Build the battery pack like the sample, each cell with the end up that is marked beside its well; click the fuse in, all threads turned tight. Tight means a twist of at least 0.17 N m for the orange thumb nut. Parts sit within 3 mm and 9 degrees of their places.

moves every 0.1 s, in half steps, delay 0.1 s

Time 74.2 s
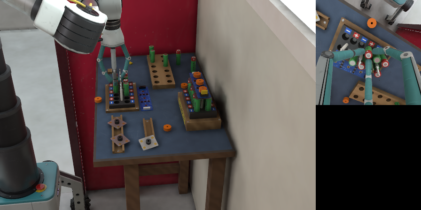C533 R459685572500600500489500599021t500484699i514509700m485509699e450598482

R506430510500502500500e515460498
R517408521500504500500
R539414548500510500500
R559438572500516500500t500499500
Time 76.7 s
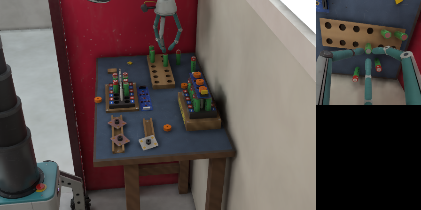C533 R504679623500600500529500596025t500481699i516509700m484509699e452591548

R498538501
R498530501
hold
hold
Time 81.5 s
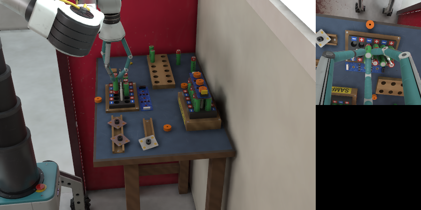C533 R460678566500600500529500596014t500487699i511506699m488506699e448597476

hold
R498502501
R497510503
R498520501
R497528503
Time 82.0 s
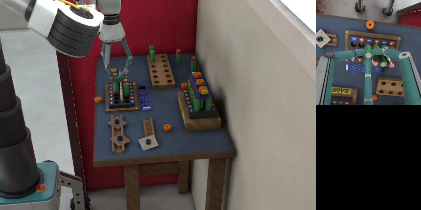C533 R460680566500600500529500596014t500487699i511506699m488506699e447598477

R499532502
R498528501
R498518501
hold
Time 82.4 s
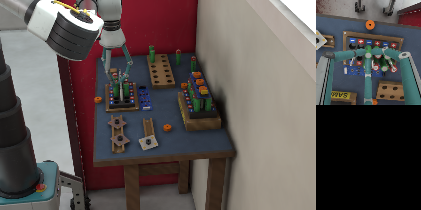C533 R460685566500600500529500596014t500487699i511506699m488506699e447600477

hold
hold
hold
Rt500506498i492496497m508497497
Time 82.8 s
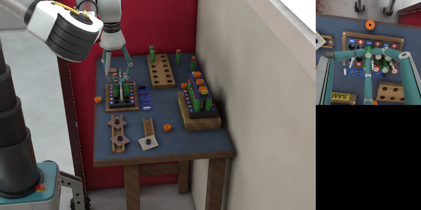C533 R460686566500600500529500596014t500487699i511506699m488506699e446600477

Rt500502499i497499499m503499499
Rt500499500i501500500m499500500
Rt500498500i501500500m499500500
Rt500498500i502501500m499501500
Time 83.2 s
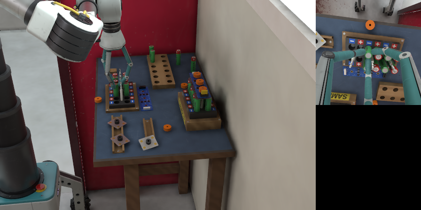C533 R460686566500600500529500596016t500486699i513507700m487507699e446600477

Rm499501500
R499494502
R499482502i501501500
R499464504t500499500
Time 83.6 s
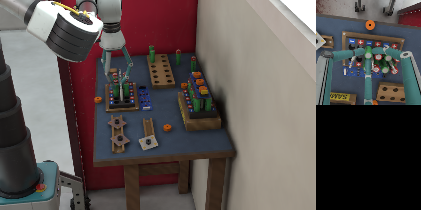C533 R460685566500600500529500596020t500484699i514508700m486508699e447600477

R503432505
R508404510501496498500
R525388521501492498500
R540394534499486496500e534438526
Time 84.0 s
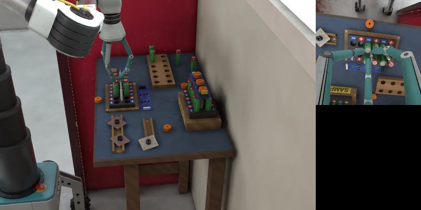C533 R461674567501600500528500596021t500483699i515509700m486508699e449594477

R566420554500480494500
R585452567498474491500
R595478576498470491500
R600490580498468491500
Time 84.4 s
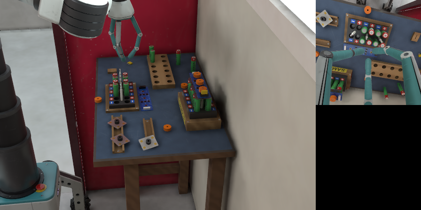C533 R473661576504600500516499599021t500483699i515509700m486508699e456587488

R602496580501466490500
R602498580501466490500
R603498578499468489500
R602496580499468489500e514480593
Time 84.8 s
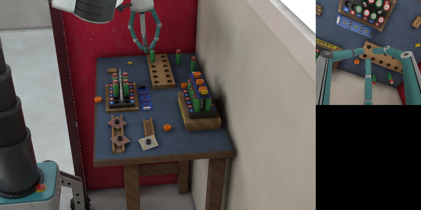C533 R491661590509600501496499600021t500483699i515509700m486508699e460584503

R600498580497468489500e510482600
R602496580497468487500e505480603
R600498580497468487500
R601500578497468487500
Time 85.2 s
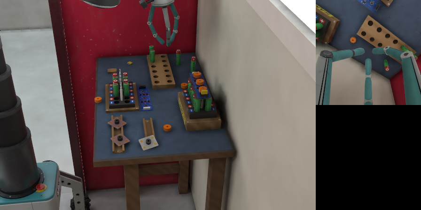C533 R510661603514599501477502597021t500483699i515509700m486508699e461581522

R596518574497470489500
R585542567497474489500
R563572551498480491500
R539592532498486493500
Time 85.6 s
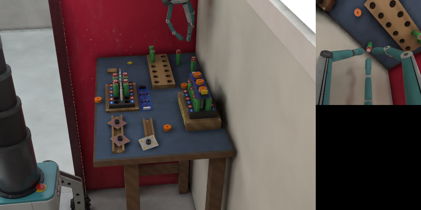C533 R527665616518598502460505592021t500483699i515509700m486508699e456582544

R519586515
R507566506
R499536502501500496500
hold
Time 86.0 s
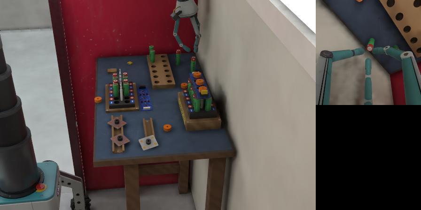C533 R531679619520598502456507590021t500483699i515509700m486508699e450588555

R496504499
hold
hold
hold
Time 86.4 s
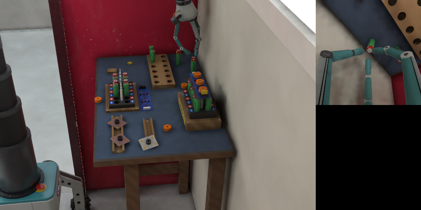C533 R531680619521598503457507590021t500483699i515509700m486508699e450589554

hold
hold
R492496498
hold
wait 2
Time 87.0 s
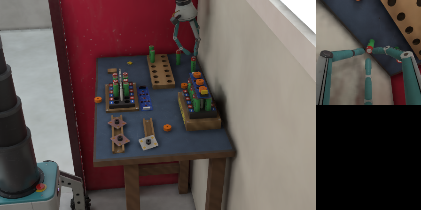C533 R531680618521598503457507590021t500483699i515509700m486508699e451589553

hold
R498502501t500497501i503501500m497502500
R500506500
R498510501t500498500i502501500
R498512501
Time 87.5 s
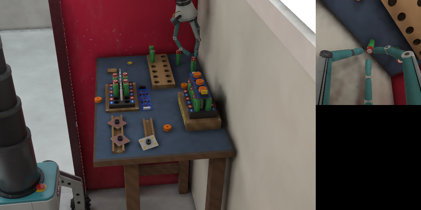C533 R531681618521598503457507590026t500480700i517510700m483510699e450590555

R496524501
R496534501
R494530498
hold
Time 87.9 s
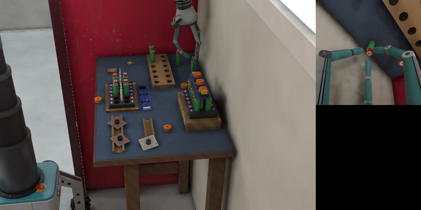C533 R531686619520598503457506590027t500480699i517510700m483510699e446592560

R496500499
hold
hold
hold
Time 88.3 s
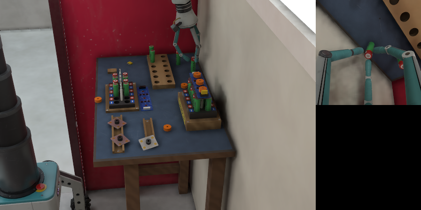C533 R531687619521598503457507590027t500480699i517510700m483510699e445592562

hold
hold
Rt500502500i497499500m502499500
Rt500505500i495497500m504498500
Ri495497500m504498500
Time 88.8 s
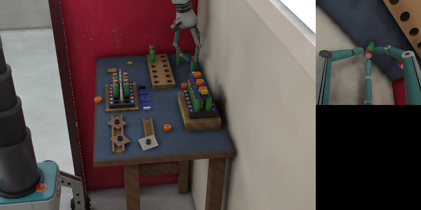C533 R531687619521598503457507590022t500483699i515509700m485509699e445592562

Rt500505500i495497500m504498500
Rt500505500i495497500m504498500
Rt500501500i498499499m501500500
Rt500504498i493496497m506496497
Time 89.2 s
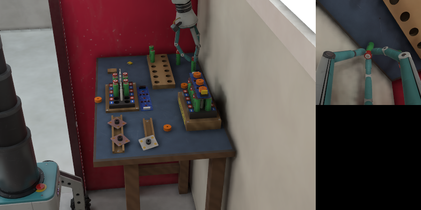C533 R531687619521598503457507590016t500486700i512507700m487508700e445592562

Rt500508496i488493494m511493495
Rt500508497i489493496
hold
hold
